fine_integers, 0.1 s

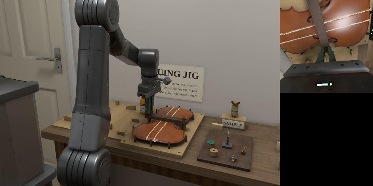R 516 42 80, 0 0 -100, -100 6 0, 12. Base. Camera -416 -460 507, 82 48 -31, 50 -86 -1
51569,4199,8003,21556,-22837,-36,1228,0,0,0

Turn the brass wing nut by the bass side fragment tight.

51523,4210,8035,18309,-25509,-48,815,3,4,0
